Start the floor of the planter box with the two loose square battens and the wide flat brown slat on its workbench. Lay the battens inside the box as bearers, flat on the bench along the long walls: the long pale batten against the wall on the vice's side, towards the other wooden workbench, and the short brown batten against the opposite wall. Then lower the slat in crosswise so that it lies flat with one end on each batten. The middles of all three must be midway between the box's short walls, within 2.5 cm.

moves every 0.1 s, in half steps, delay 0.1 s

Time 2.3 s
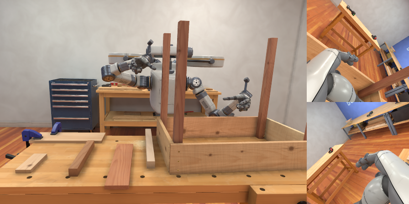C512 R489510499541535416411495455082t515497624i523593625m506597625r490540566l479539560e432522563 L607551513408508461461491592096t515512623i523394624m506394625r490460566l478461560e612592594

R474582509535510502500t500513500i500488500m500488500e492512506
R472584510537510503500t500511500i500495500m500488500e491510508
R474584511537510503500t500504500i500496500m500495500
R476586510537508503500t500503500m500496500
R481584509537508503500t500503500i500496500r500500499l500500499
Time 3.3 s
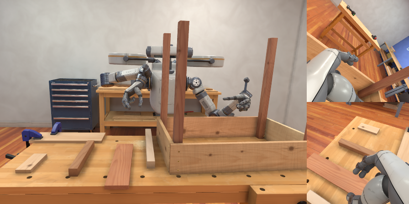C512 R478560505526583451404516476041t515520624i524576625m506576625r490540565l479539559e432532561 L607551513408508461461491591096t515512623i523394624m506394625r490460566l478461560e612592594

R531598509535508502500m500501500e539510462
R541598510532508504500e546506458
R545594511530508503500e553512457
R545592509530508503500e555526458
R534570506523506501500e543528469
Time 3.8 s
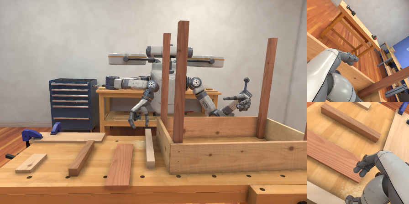C512 R487587509521595478402519490047t515516624i524578625m506578625r490540566l478539560e443535551 L607551513408508461461491591096t515512623i523394624m506394625r490460566l478461560e612592593

R515530505
hold
R500496500
hold
R516514503
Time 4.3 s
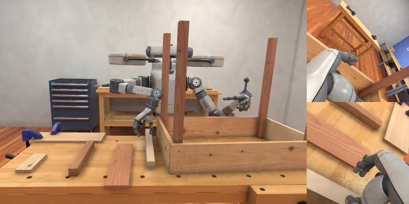C512 R492596510520597487402519494047t515516624i524578625m506578625r490540566l478539560e448539547 L607551513408508461461491592096t515512623i523394624m506394625r490460566l478461560e612592594

R539538508
R539552508
R520550504
R506546502
R502546501
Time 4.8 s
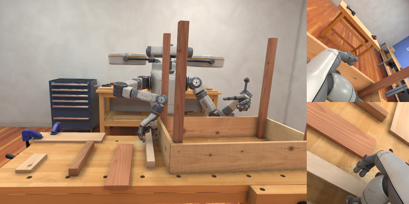C512 R498605512520597487402519494047t515516624i524578625m506578625r490540566l478539560e454544544 L607551513408508461461491592096t515512623i523394624m506394625r490460566l478461560e612592594

R500534500
hold
hold
hold
R500500500
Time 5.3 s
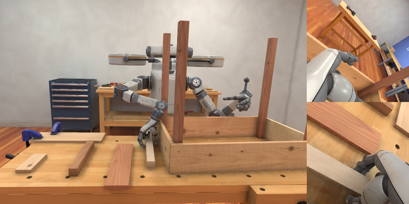C512 R499612512520597487402519494047t515516624i524578625m506578625r490540566l478539560e455548544 L607551513408508461461491592096t515512623i523394624m506394625r490460566l478461560e612592594

Rt500507500i500493500m500493500
Rt500512500i500488500m500488500
Rt500502500i500499500m501500500
Rt501512497i499496499m500496498r500500499l500500498
Rt503531489i498488496m499488494r500500497l501500497
Rt505545479i498478493m499479491
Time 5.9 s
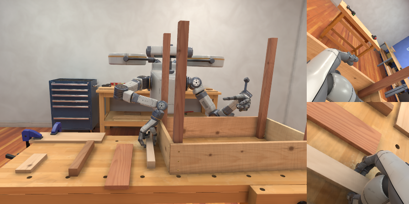C512 R499612512520597487402519494033t515524624i523572625m506572624r490540565l478539559e455548544 L607551513408508461461491592096t515512623i523394624m506394625r490460566l478461560e612592594

Ri498477493m499478492r500500497l501501497
Rt505543479i498474492m499476491r500500497
Rt505543479r500500497l501500498
Ri497475492r500500497l500500498
Rt505541481i497478493m500479492r500500497l500500498
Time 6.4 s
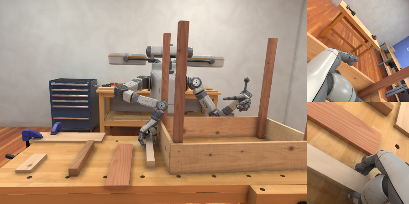C512 R499612512520597487402519494030t515525624i524570625m505571624r490540561l479539555e455548544 L607551513408508461461491592096t515512623i523394624m506394625r490460566l478461560e612592594

Rt504537484i498481494m500482493l500500498
R498492499t503533487i499483495m500484494r500501498l500501498
R496458499500498500500t503530489i498485496m500486495
R489426495498494499500t502528490i498486496e477456506
R472422487494484498500t502526492i498487497m499487496r499501499l500501499
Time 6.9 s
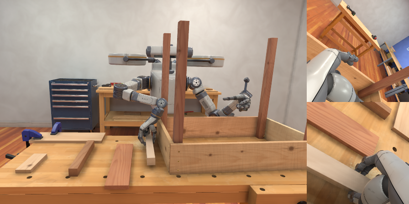C512 R498607511520597487402519493030t515525624i523571625m507571625r491541557l479541552e454546544 L607551513408508461461491592096t515512623i523394624m506394625r490460566l478461560e612592594

R454438480490474497500t502525492
R445454475489468497500t502528490i499485496m499486495r499501499
R443462474486468498500t503529490r500502499
R445464475486468498500t503532488i499483495m500484494
R445464475488468498500t503533487i498482494m500483493
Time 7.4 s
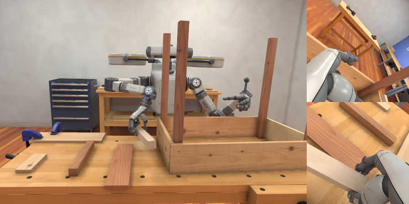C512 R485592505526595483408519466031t515525624i524571625m506571625r490542556l478541551e439537553 L607551513408508461461491592096t515512623i523394624m506394625r490460566l478461560e612592593

R443464474488468498500
R445466475486468498500i498483495e452490561
R451466475486468498500
R459468475490466499500t504535486i498482495m499482493
R470468476492466500500
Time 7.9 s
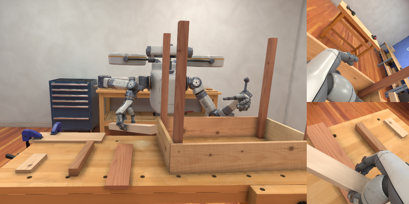C512 R471583498533592480423514438030t515525624i524570625m507571625r490543556l478541551e425535569 L607551513408508461461491592096t515512623i523394624m506394625r490460566l478461560e612592594

R481470480492470500500
R491482489494482500500t504534487i498483495m499483493
R497494497498494499500
Rt504533488m499483494
hold
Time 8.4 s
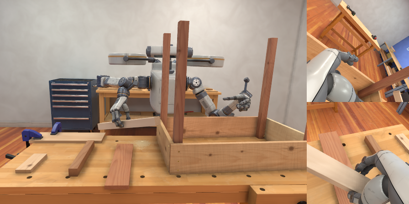C512 R467578495537591482436511424030t515525624i524570625m507571625r490543556l478541551e422535575 L607551513408508461461491592096t515512623i523394624m506394625r490460566l478461560e612592594

Rt504532488i498484495m499484494
hold
hold
hold
hold
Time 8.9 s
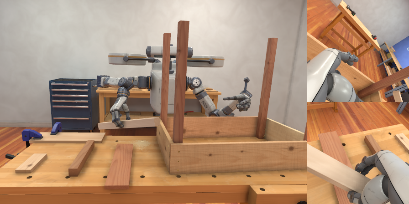C512 R467578495537591482436511424030t515525624i523571625m507571625r490543556l478541551e422535575 L607551513408508461461491592096t515512623i523394624m506394625r490460566l478461560e612592594

R505484491498486501500 L488482507503504484500t500495501i500507501m500505500
R510472482495472503500 L473464513503508470500
R518468481495466503500 L466458515505508464500t500495501m500505500
R526470483498464501500 L467462511505508464500t500496501m500501500
R537472482499464502500 L468468503505508464500t500488502i500505501m500505500r500500498l501500498
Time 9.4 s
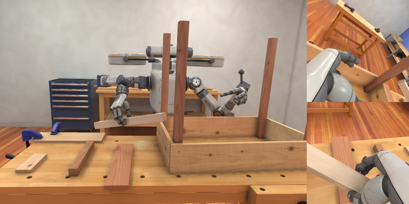C512 R470573491539591487452508413030t515525624i523571625m507571625r490543556l478541551e422534574 L601544515410529467464496593091t515507624i523402625m506399625r490460566l478461560e619586592

R547476483501466504500 L466474496504510466500t500496501i500502500m500502500r500500499l501500499
R559476484501466504500 L464480487504510466500t500492501i500504501m500505500r500500498l500500498
R567476487501466504500e529482461 L467488479505508464500t500505499i501497500m501500500r500500501l500500501
R579476486500466506500e540476451 L466492475505508464500
R589478489500470506500 L467494471504508466500i500497499m500498500
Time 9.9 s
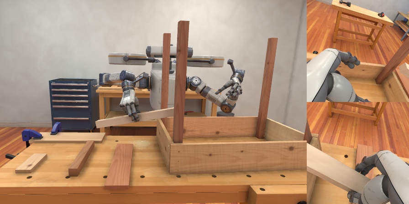C512 R485566488537593501483507402030t515525624i523571625m507571625r490543556l478541551e428531565 L592540512423559476472502596082t515501625i524403626m506403625r490460565l479461559e628571585

R598482492499476504500 L466498467505510464500
R602486495499482504500 L465500464505510464500
R602490500498486506500 L463502462502508465500
R604492502496490505500 L464504460502508465500
R604492502495492503500e566482461 L462506459505510464500
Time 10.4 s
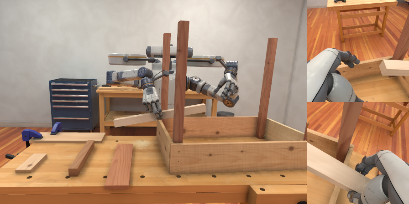C512 R513563487531595507502506400030t515525624i523571625m507571625r490543556l478541551e443527552 L584541503445583485482506598088t515504625i523402625m506402625r490460566l479461560e626558572

R601494503495494503500e569480466 L464504460505508464500
R601494503497494503500e576482469 L464504460503508463500
R597494504497492503500e577488473 L465506462504508466500
R558494501 L480504477502504480500
R518496501
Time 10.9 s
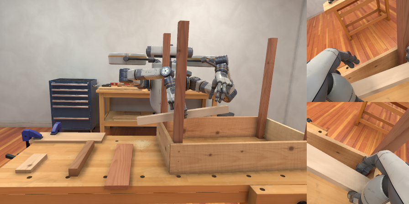C512 R540562488527596506509504401030t515525624i523571625m507571625r490543556l478541551e463523542 L576544492474596494492504600088t515504625i523401625m506402625r490460566l479461560e616547558

hold
hold
L500500500
Rt504532488m499483493
Le507492504
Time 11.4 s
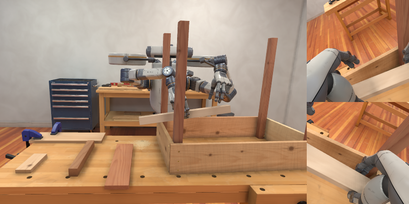C512 R540561488528596506509504400030t515525624i523571625m507571625r490543556l478541551e465523542 L576544492475596493492505600088t515504625i523401625m506402625r490460566l479461560e615547557

Le519480512
L500500500e524470516
Le526466518
L500500500e522468517
R500498500e500498500 L500500500500502500500e519468518
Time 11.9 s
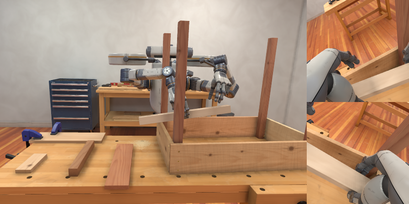C512 R540561488528596506509504400030t516525624i523571625m507571625r490543556l478541551e464523542 L575543492474596493492505600088t515504625i523401625m506402625r490460566l479461560e619541560

Le518466518
L502500501e516468517
Le509478511
hold
hold
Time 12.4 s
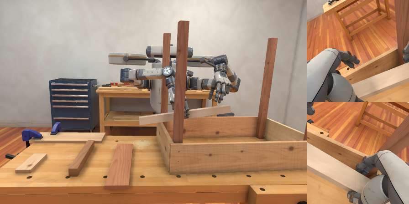C512 R540562488528596506509504400030t516525624i523571625m507571625r490543556l478541551e464523542 L576544492474596493493505600088t515504625i523401625m506402625r490460566l479461560e624533565

hold
hold
L485532500496500499500t500494500i500508500m500507500
L475560499494500498500t500489500i500513500m500512500
L478562497494500498500i500512500m500512500
L484552497t500491499i500505500m500510500
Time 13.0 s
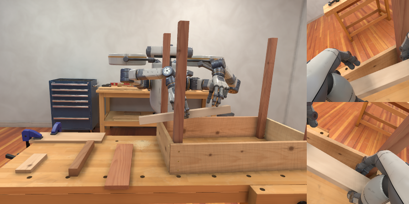C512 R540561488528596506509504400030t516525624i523571625m507571625r490543556l478541551e465523542 L573550492475596491493507599074t515498625i523409625m506408625r490460566l479461560e624536565

L492530498t500498499i500505500m500505500
Lt500497500m500503500
Lt500497500i500502500m500502500
Lt500486499i500506500m500507499r500500498l500500498
Lt500496500i500503500m500502500r500500499l500500499
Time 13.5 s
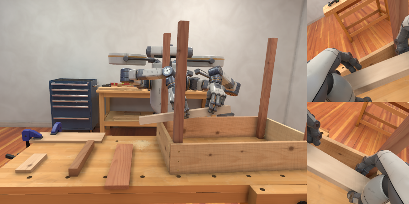C512 R540561488528596506509504400030t516525624i523571625m507571625r490543556l478541551e465523542 L571557491476596490492509599057t515490624i523418625m506418625r490460566l479461560e625540565

Lt500501500i501500500m500499500r500500501l500500501
L498502499t500492500i500510500m500510500r500500501l500500501
L498504499t500489500i500512500
L498506499t500489500i500511500m500511500
Lt500492498i500502499m500502499r500500499l501500499
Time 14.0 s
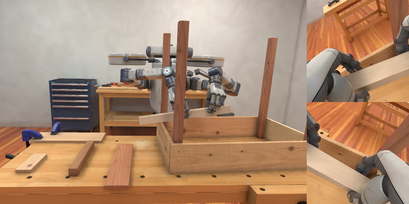C512 R540561488528596506509504400030t515525624i523570625m507571625r490543556l478541551e465523542 L571557491476596490492509599034t515478624i524429626m506429625r490460566l478461560e625540565

Lt502474491i498510496m500510495r500500497l501500497
Lt505458481i497519493m499518491
Lt505458481i497522493m499521491r500500497l500500497
Lt506456478i498526491m499525489r500500497
Lr500500497l501499498
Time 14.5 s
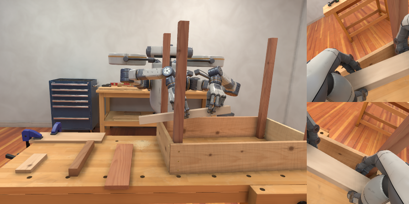C512 R540561488528596506509504400030t516525624i523571625m507571625r490543556l478541551e465523542 L570558491476596490493509599030t515474623i523429625m505429624r490460563l479461557e625540565

R504498501t501517495i500492498m499491497 L502498499t506459481i498524493m500523491r500500497l501499498
R508496500t500501500i500500501m500499500 L508496500t505462484i497521494m500520492r500500497l500499498
R511496499t500498500i500502500m500502500 L510496501t504467487i497518495m500517494l500500498
R506496500t500496500i500504500m500504500 Lt503472490i498515496m500514495r500499498l500500498
R494478500t500491500i500508500m500508500r500499502l500499501 Lt503476492i499513497m500512496l500499498
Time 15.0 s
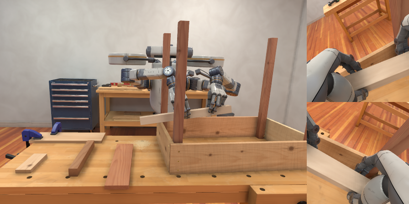C512 R541561488528596506509504400034t515523624i523572626m507572625r490543556l478541551e466523542 L572557491476596490493509599030t515475624i523430625m506430625r491460559l479460553e625540566

R480442498i500507500r500497503l501497503 Lt503479494i499512497m500511497r500499499
R459434498499506496500t500495500i500502500m500502500r500498506l500498505 L521502500501500502500t502481495i499511498m500510497r499499499
R434454499495516488500t500499500r500499504 L561514500502500507500
R418486500493524481500i500499500l500500502e417506531 L588524499503498509500t502478493i499511497r500499499
R414506501492526479500r500500502l501500502e413514538 L597524498505496512500t503476493r500498499
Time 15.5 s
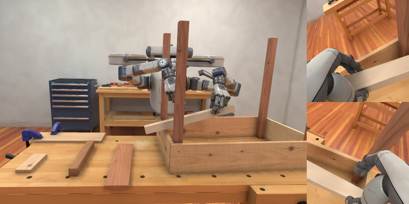C512 R533550487532595503503502400049t515515624i524578625m507579625r490540561l478539555e459520545 L578559491475596491492507599031t515477624i523431626m506431625r490459557l478459551e628541569

R412518501492528477500 L599524499505496512500t503475492i499512496m499511496
R414522501492528477500r500500502 L599526499505498510500t503471490i499514496m499513495
R416522502492526477500r500500502l500500502 L594530499503498509500t503469490i498515496m499514495
R414522501492528477500r500500502 L595534497503498509500t504468489
R414522501492528479500r500500502 L589542496504498507500
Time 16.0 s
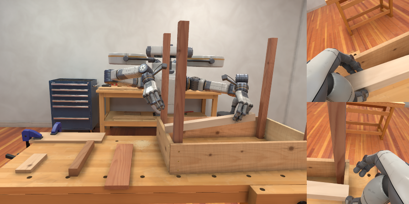C512 R510553486550585484477496403048t515515624i523578625m507578625r490540564l479539558e436527557 L604567491466594494489503599030t515476624i524431625m506431625r490457556l478459551e634544580

R414522501492528479500l500500501 L581550493503498505500t504470490
R413522503492528479500 L571564492503498505500t504473491i499515496m500513495
R413524505494530479500 L559574491t503474491i499514496m500512495
R411530504495532482500 L550582488t503475492i499513496e491520489
R411534504496534486500 L541586487499498502500t503476493m500511496e488522484
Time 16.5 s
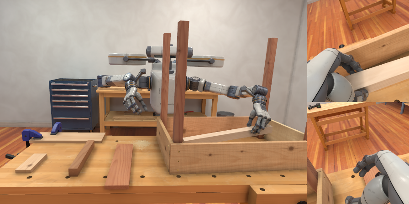C512 R486558486559572463451496413048t515515624i523578625m507578625r490540566l478539560e423536574 L625582489462592496488500599030t515476624i523430625m505431625r490457556l478459551e634549581

R412536507501534490500 L537588488
R414540509504536495500 L535588488499500502500i499513497
R414542509505538497500 L528576490
R419544511508536500500 L514552496
R421546512509536505500 L504534499t503475492
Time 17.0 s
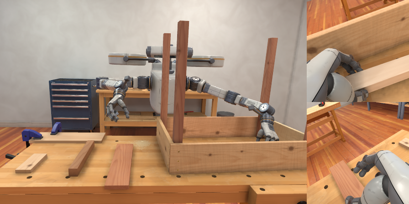C512 R462569487550567445425502434048t515515624i523578625m507578625r490540566l478539560e417539586 L635606486460592495487500599030t515476624i523430625m506431625r490457556l478459551e628556574

R425546513510534507500 L500530500
R428546512513534506500 L500522500
R428546512513536506500 L500510500t504473491m500512495
R428548510512534508500e502500488 L500510500
R429548508512534508500e502500486
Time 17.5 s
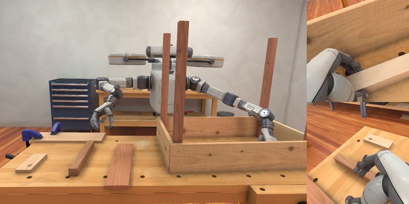C512 R440582491527575439407503463048t515515624i523578625m507578625r490540566l478539560e417540588 L636612486460592494487501599030t514476624i524431625m506431625r490457556l478459551e626559572

R429544508513536506500e505504483 Lt504471490
R428546510513536506500e506506479 Lt504470490i498512496
R443538508509528505500 Lm499512496
R474516503 Li499513497
R496502499501502502500 Lt505469489i499513497
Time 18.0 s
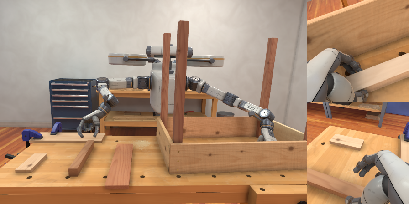C512 R420594493504582443400501493048t515515624i523578625m507578625r490540566l478539560e418541583 L636612486460592494487501599030t515477624i523432625m506431624r490457556l478459551e626559572

Lt505468489m500513496
Lt505469489
hold
Lt504470490m499512496
hold
R503502497 Lt504471490i498512496
Lt504472491i498512497m499511496
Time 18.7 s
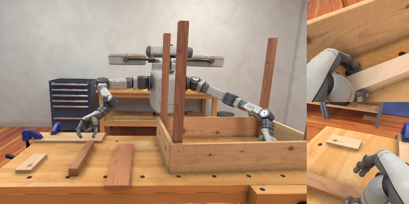C512 R419594493503582443400500494048t515515624i523578625m507578625r490540566l478539560e418541583 L636612486460592494487501599030t515476624i524431625m507431625r490457556l478459551e626559572

hold
Lt505471490m499512496
R499504498502500499500 Lt503477493i499509497m499509497
R499520489515500500500 Lt501492498i500503499m500503499
R501538482527500502500 Lt500501500i500499500m500499500
R501550482529500500500 Lt500503500i500497500m500497500
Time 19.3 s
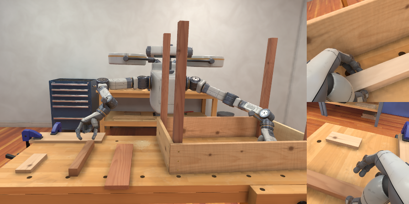C512 R420598492503586449400500494048t515515624i523578625m507578625r490540566l478539560e419542581 L636612486460592494487501599032t515478624i524431625m506431625r490457556l478459551e626559572

R500556485523500501500 Lt500504500i500495500m500495500
R500554494512500502500 Lt500516499i500483500m500484500r500502505l500500503
R501548498 Lt500527500i500473501m500473501l500501503
R500528500 Lt500521500i500479500m500479500r500502509l501502506
Lr500501508
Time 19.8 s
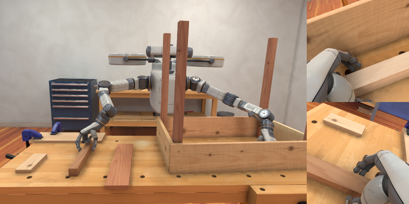C512 R420612490503592462400500494048t515515624i523578625m507578625r490540566l478539560e424545571 L636612486461592494487500599077t515500625i524407626m506408626r490459560l478459554e626559572

Lm500497500r500500509l500500503
Li500499500r500499506l500500502
Lr500499504
hold
Ll500500501
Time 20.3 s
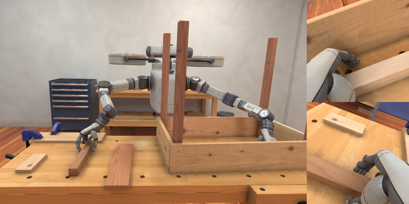C512 R420612490502592462400500494048t515515624i523578625m507578625r490540566l478539560e425546571 L636612486461592494487501599088t515505624i524402625m506402626r490460569l479461559e626559572

Rt500506500i500494500m500494500 L498500501
Rt500512500i500488500m500488500 L495478503498500491500
Rt500504500i500498500m500498500 L490454505494498484500
Rt501521495i499491498m499491497r500500498l501501498 L477448514491498481500r500499498
Rt504537486i498482494m499483493r500500497 L453472525493498483500r500499497
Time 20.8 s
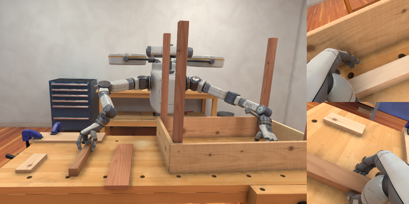C512 R420612490502592462400500494035t515522624i524572626m506572625r490540566l478539559e425546571 L635606487469595492486504599088t515505624i524402625m506402626r490459570l478461560e630557577

Rt506547477i498476492m499477490l501500497 L433492534494500486500r500500498
Rr500500497l500500498 L421500541494500486500r500501498
Rt506546477i497476492m499478491l500500498 L411502544492498485500
Rt505544480i497478493m499479492r500500497l501500498 L406502547492498485500
Rt504540483i497480494m499481493l501501498 L409504546492500485500r500500499
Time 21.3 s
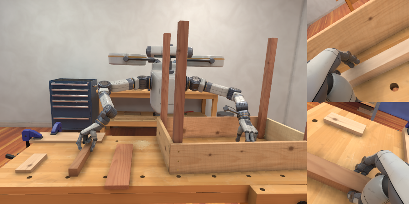C512 R420612490502592462400500494029t515525624i524569625m506569625r490541562l479540556e425546571 L616604497485598485486513598088t515505624i524402625m506402626r490460567l478461560e638552591

Rt504534487i498483495m500484494r500500497l500501498 L429524533493500488500e499510504
R500500500t503528491i499486497m500487496l500500498 L455548518496500493500e494520494
R502472501t502523493i499489497m500490496r500501497l500500498 L482544484499500498500e486526477
R508434500499496498500t502520495i499491498m500491497l500501498 L499522449e481522461
R525418501495484496500t501518495m500492497r500501497 L507504429
